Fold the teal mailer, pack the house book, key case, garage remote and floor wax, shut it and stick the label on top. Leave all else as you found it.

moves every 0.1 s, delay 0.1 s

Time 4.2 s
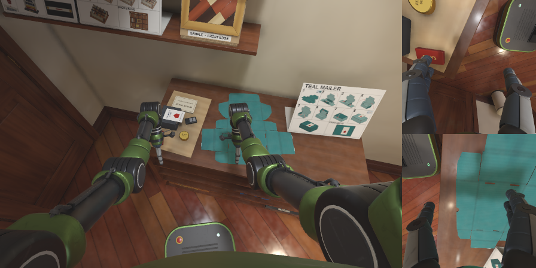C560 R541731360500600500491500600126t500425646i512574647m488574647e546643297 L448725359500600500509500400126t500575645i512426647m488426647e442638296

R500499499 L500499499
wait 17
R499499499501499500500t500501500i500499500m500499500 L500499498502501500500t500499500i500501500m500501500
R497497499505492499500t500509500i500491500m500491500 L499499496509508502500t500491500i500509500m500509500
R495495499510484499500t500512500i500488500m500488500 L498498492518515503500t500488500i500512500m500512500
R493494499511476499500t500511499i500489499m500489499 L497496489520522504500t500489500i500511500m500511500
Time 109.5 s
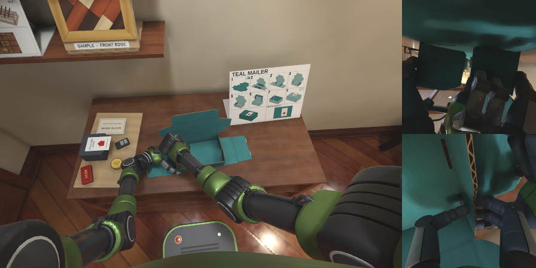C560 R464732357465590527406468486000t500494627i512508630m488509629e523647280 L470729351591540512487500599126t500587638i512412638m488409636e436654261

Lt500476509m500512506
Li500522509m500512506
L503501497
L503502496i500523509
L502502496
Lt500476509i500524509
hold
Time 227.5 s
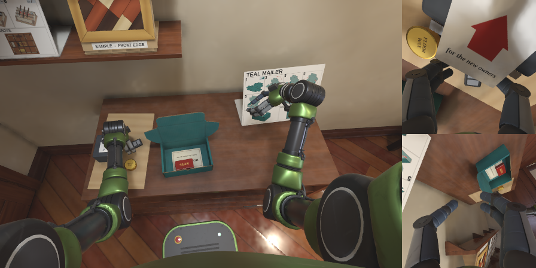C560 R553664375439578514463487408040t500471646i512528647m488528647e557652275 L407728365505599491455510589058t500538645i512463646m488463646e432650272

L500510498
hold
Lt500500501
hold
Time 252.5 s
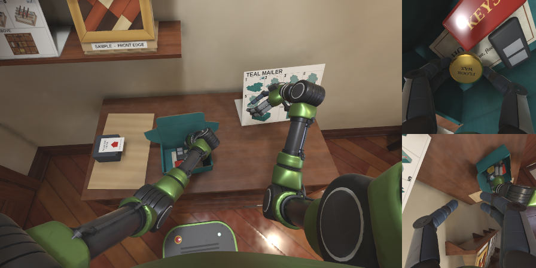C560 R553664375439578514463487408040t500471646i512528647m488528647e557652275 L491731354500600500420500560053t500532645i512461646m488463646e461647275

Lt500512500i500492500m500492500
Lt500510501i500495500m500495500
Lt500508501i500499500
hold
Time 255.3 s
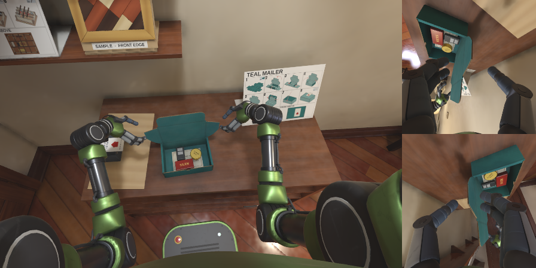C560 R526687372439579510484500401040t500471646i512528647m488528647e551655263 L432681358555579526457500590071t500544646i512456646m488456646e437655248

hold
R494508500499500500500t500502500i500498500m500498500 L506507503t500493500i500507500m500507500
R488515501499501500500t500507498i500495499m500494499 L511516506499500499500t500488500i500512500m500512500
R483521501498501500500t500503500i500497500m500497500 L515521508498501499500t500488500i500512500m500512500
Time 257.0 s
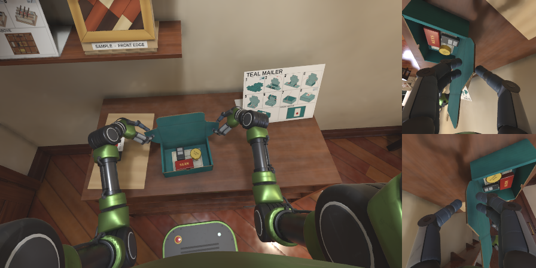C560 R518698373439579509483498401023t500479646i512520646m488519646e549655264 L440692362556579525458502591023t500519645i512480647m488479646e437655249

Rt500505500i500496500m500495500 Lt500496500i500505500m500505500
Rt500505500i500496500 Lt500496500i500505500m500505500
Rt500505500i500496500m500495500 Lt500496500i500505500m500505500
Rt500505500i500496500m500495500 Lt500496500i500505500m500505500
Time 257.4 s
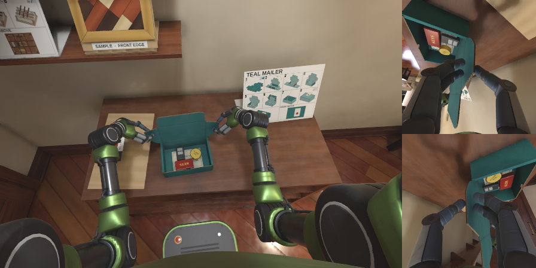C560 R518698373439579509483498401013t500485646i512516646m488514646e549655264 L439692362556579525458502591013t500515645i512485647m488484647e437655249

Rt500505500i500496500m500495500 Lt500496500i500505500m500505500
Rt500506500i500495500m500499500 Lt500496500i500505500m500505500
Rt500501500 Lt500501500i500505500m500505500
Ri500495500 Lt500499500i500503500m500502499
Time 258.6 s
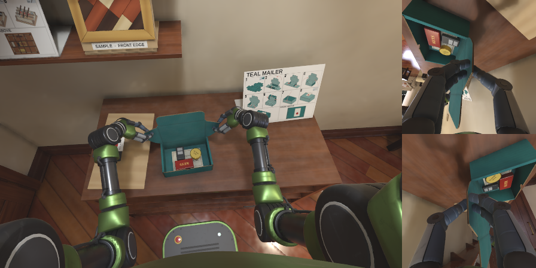C560 R517698373439579509484498401000t500494644i512506645m488510646e549655264 L440692362556579524458502591000t500508644i512495645m488491646e437655249

R501500483505519501500 L504499486504484501500
R499500479505523501500 L505499483504481501500
R498500478504524501500 L506500483504479500500
R496500480503524501500 L507500485503479500500
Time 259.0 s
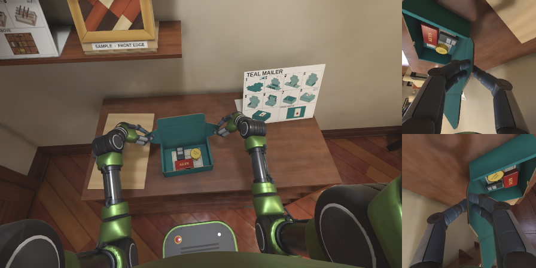C560 R518698369441578522467501406000t500494644i512506645m488510646e549656254 L440692359551579534446499584000t500508644i512495645m488491646e440656241

R494501482502524501500 L509500487503479499500
R491501484501525502500 L510500488502479499500
R489500484501525502500 L511500489502478499500
R487500485501525502500 L513500490501478499500
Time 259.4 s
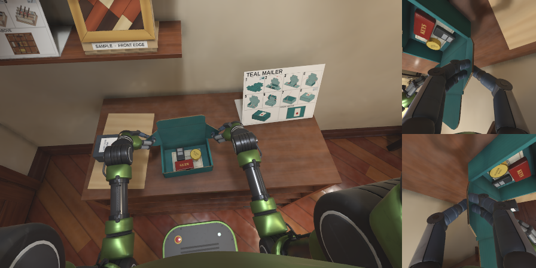C560 R516699364449577539442503418000t500494644i512506645m488509646e551655243 L442693355542577548427497569000t500508644i512495645m488492646e441655231

R486500486501525501500 L514500491501478499500
R485500488500525501500i500482491m500483492 L514500492501478499500
R484500490500525502500 L514500494501478499500
R483500492501525502500 L515500495501478499500m500515492
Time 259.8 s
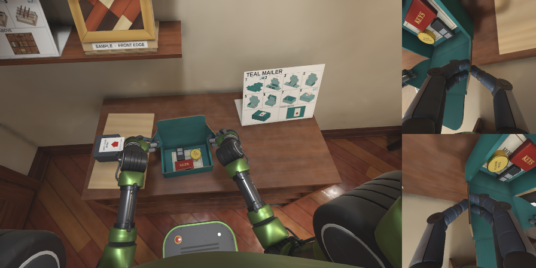C560 R513699360461576552422503438000t500494644i512507646m488508646e554655240 L445693352529576558413497548000t500508644i512494645m488494646e438654226

R483501492502524502500 L515500496501479499500
R484502492504522502500i500480490m500485492 L515500496501479499500
R487505490508518503500 L515501497502479499500i500519491m500514493
R491509488513513504500 L515501496503480499500
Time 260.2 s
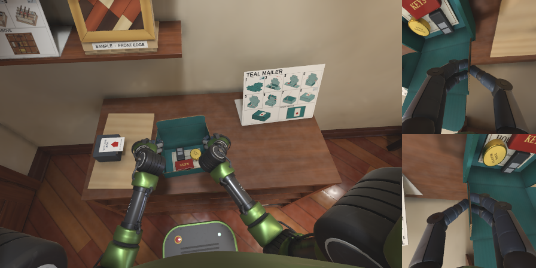C560 R508699357476574563407502462000t500494644i512508646m488507646e554655244 L449693351515575564403498525000t500508644i512493646m488494645e436655227

R496513485518507504500 L515504493506483499500
R499516483521503504500i500478489m500487493 L514506489509486500500
R501519483523500504500 L511511484512490501500
R501520484524499504500 L509515480516494502500i500520489m500513493
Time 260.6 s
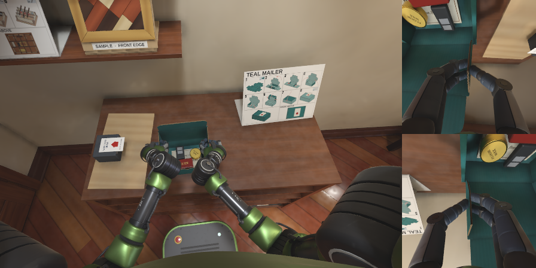C560 R507702354482560577403503474000t500493644i512509646m488506645e557655243 L453694349501571570400498504000t500508644i512493646m488495645e434655230

R501522486524498503500 L507520478518497502500
R501523487524498503500 L505523477519500503500
R501524489525498503500 L504526477520502504500
R501524490525498503500 L504528478520503505500t500480489i500521488m500512495
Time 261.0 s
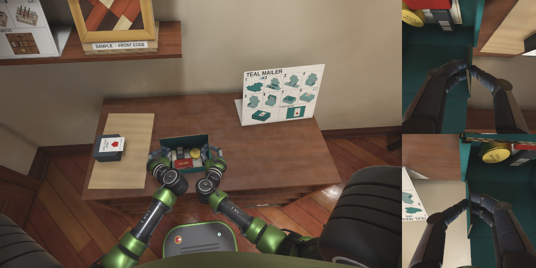C560 R507707350479536591403507475000t500493644i512509646m488506645e561655242 L455700343496556583400496497000t500508644i512492647m488495645e429654226

R501520493521498502500 L504525482517503504500
R500513496
R500506498506499500500 L502508495
Rt500521488i500477488m500488494
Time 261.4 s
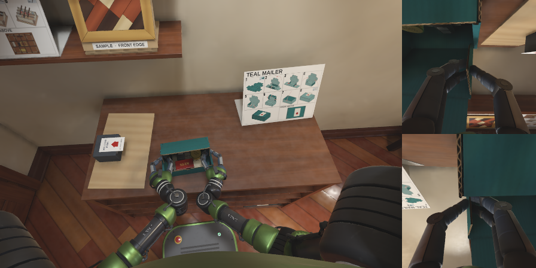C560 R508713347477513596404510476000t500493644i512509646m488506645e557655246 L456707337496538592400492499000t500508644i512492647m488495645e425653224

hold
Li500522487m500510495
Rt500524486i500475486m500486493 Lt500484492i500517491m500508496
Rt500526484i500473484m500484491 Lt500495498i500506498m500503499
Lt500501500i500499500m500499500
Lt500502500i500498500m500498500
Lt500502500i500497500m500497500
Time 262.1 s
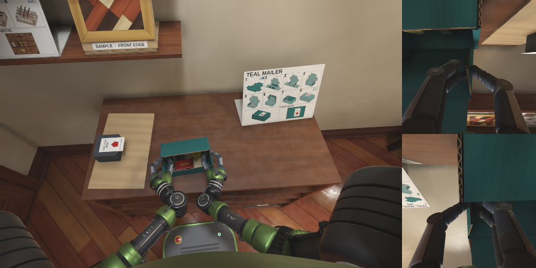C560 R508713347476511597404510475000t500493644i512508646m488506645e556655246 L456707336496537593400492499000t500510644i512491647m488495645e425653224

Lt500503500i500496500m500495500
Lt500513500i500487500m500486501
Lt500524500i500480500m500478502
Lt500527499i500481500m500479501
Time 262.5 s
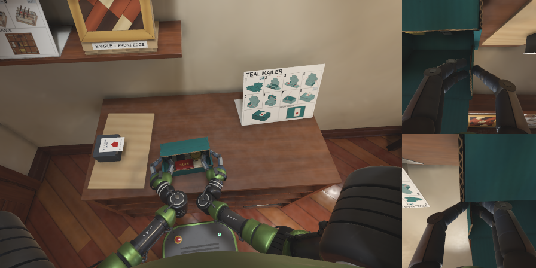C560 R507713347476511597404510475000t500493644i512508646m488506645e556655246 L456707336496538593400492499012t500516645i512486647m488489645e425653224

Lt500516500
Lt500502501m500493500
Lt500495501
L500498497
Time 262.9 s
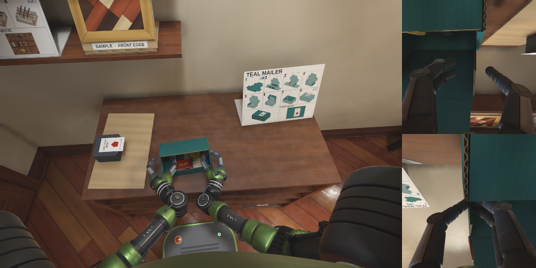C560 R507713347476511597404511475000t500494644i512508646m488506645e556655246 L456708337496538592400492499054t500539645i512468647m488469646e425653225

L503493486499500499500m500499500
L506485474498499499500
L512476467495498497500
L519469466492496494500
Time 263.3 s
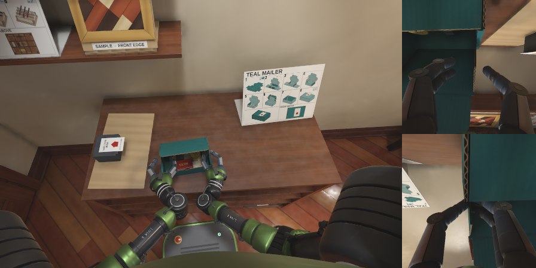C560 R507713347476511597404511475000t500494644i512508646m488506645e556655246 L456706333496539592400493499050t500535646i512467647m488467647e422652223

L527462470488495491500
L534457474484494488500
L539453480483493484500
L541451486483493479500
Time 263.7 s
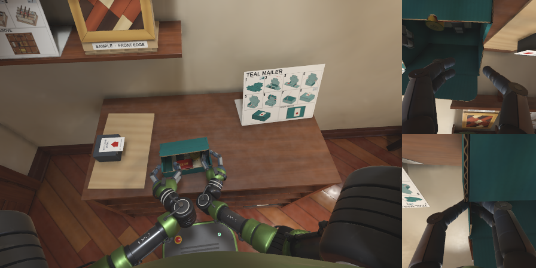C560 R507713347477511597404511475000t500494644i512508646m488506645e556655246 L464695323495549587400500494050t500534646i512467647m488467647e416651225

L539451497484493472500
Ri500473484m500484492 L537451507486494466500
L533451520490495461500
L530453529493496458500
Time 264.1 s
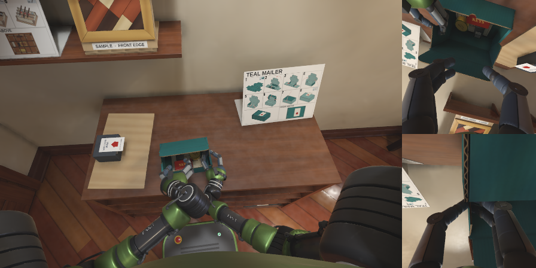C560 R507713347476511597404511475000t500494644i512508646m488506645e556655246 L477679320505565576405526484050t500534646i512467647m488467647e423654229

L528458536495498459500
L527466538494500462500
L527480539491501467500
L527493540487501470500
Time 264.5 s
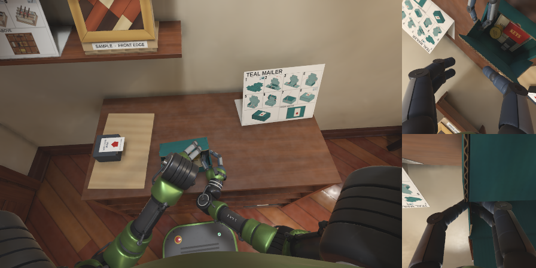C560 R507713347477512597404511475000t500494644i512508646m488506645e556655246 L487666330532564570426563477050t500534646i512467647m488467647e433655234

L527507541482500474500
Rt500525485i500472483 L526516538480500478500
L519521520484500485500
R500500500 L512522499
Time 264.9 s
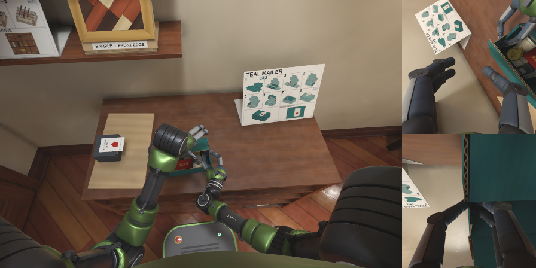C560 R507713347477512597404511475000t500494644i512508646m488506645e556655246 L497666343552562558449577463050t500534646i512467647m488467647e442656248

L506522480497500496500
L505522471501500498500
L503522472502500497500
L502523478503500497500
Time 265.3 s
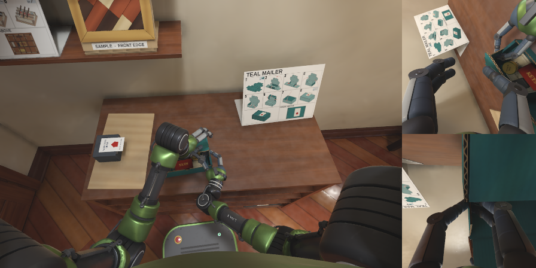C560 R507713347476512596404511475000t500494644i512508646m488506645e556655246 L501673340557562554455578457050t500534646i512467647m488467647e441656245

L501524484503500497500
L500524489503500497500
L500518493t500503500
L500511496t500505501
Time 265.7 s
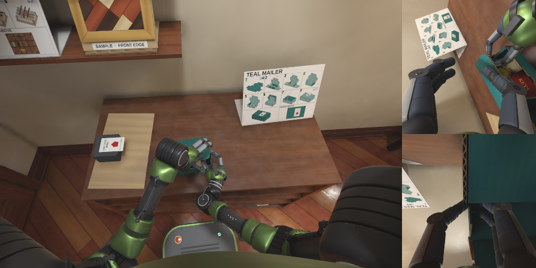C560 R507714347476512596404511475000t500494644i512508646m488506645e556655246 L501680334559559555457581460047t500531645i512467647m488467647e437656237

Lt500507501
hold
Lt500508501
Lt500508501
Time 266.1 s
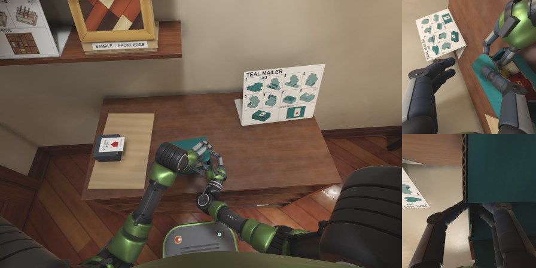C560 R507714347476511597404511475000t500494644i512508646m488506645e556655246 L501683334560558556458582460046t500531645i512467647m488467647e436655235

Ri500471481 L499505499501500500500t500509501
L498513500502499499500t500509501
L496520502502499498500t500509501
L496523504502499497500t500509501
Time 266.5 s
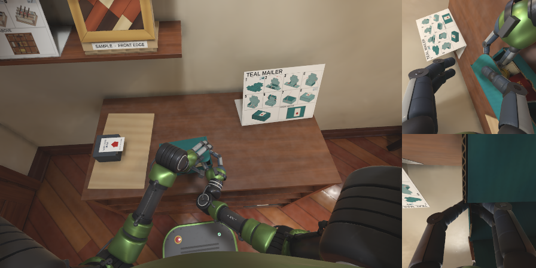C560 R507714347476511597404511475000t500494644i512508646m488506645e556655246 L501684334560557556458582461048t500532645i512467647m488467647e436655234

L495524507503499497500
L496522509503500497500t500510501
L496519512503500498500
L496515513503500498500
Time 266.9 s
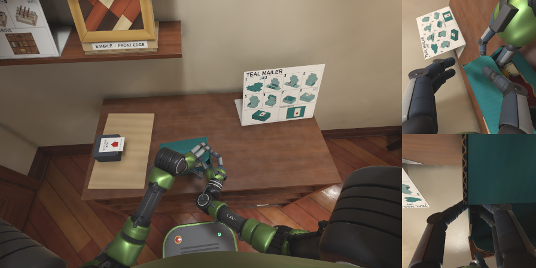C560 R507713347477511597404511475000t500494644i512508646m488506645e556655246 L500691336561553559462585463050t500534646i512467647m488467647e435655233

L496511513503500498500
L497507510t500504500
L498502503t500502500
L501496493499500501500t500501500
